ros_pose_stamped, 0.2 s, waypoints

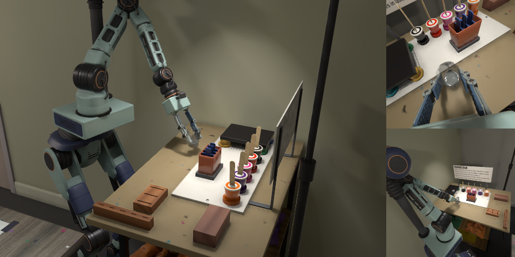R 398 214 78, 62 -2 -78, -3 -100 0, 49. Base. Camera 1317 -922 775, -57 71 -41, 77 64 2
pose: {position: {x: 0.3982, y: 0.2145, z: 0.0777}, orientation: {x: 0.945, y: -0.016, z: 0.328, w: 0.004}}
gripper: {position: 0.0487}
base: {forward: 0.0000, left: 0.0000, turn_left: 0.000}

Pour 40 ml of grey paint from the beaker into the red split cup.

pose: {position: {x: 0.3880, y: 0.2221, z: 0.0561}, orientation: {x: 0.940, y: -0.024, z: 0.342, w: 0.006}}
gripper: {position: 0.0384}
base: {forward: -0.0001, left: 0.0000, turn_left: 0.000}
